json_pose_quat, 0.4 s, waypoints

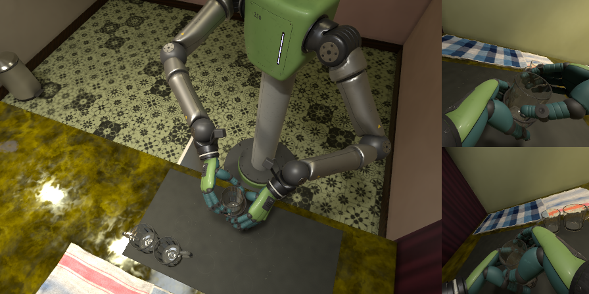R 584 303 132, -18 82 -54, 97 22 0, 61, tips 15 7 124, 21 82 125, 4 84 125, -13 83 122, -27 81 109. L 586 306 64, 44 -65 -62, -83 -56 0, 73, tips 14 6 125, 22 -82 126, 4 -81 126, -12 -77 122, -27 -79 109. Camera 780 501 877, -34 -41 -85, -73 69 -4
{"right": {"position": [0.584, 0.303, 0.132], "rotation": [0.372, -0.547, -0.688, -0.299], "gripper": 0.061, "thumb": [0.015, 0.007, 0.124], "index": [0.021, 0.082, 0.125], "middle": [0.004, 0.084, 0.125], "ring": [-0.013, 0.083, 0.122], "little": [-0.027, 0.081, 0.109]}, "left": {"position": [0.586, 0.306, 0.064], "rotation": [0.203, 0.796, -0.421, 0.385], "gripper": 0.073, "thumb": [0.014, 0.006, 0.125], "index": [0.022, -0.082, 0.126], "middle": [0.004, -0.081, 0.126], "ring": [-0.012, -0.077, 0.122], "little": [-0.027, -0.079, 0.109]}}

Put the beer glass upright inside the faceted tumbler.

{"right": {"position": [0.586, 0.290, 0.136], "rotation": [0.371, -0.548, -0.687, -0.300], "gripper": 0.080, "thumb": [0.016, -0.004, 0.124], "index": [0.021, 0.095, 0.125], "middle": [0.004, 0.096, 0.125], "ring": [-0.013, 0.096, 0.122], "little": [-0.027, 0.092, 0.107]}, "left": {"position": [0.580, 0.317, 0.068], "rotation": [0.206, 0.797, -0.418, 0.384], "gripper": 0.093, "thumb": [0.015, 0.012, 0.123], "index": [0.022, -0.100, 0.126], "middle": [0.004, -0.099, 0.126], "ring": [-0.012, -0.094, 0.122], "little": [-0.028, -0.097, 0.106]}}
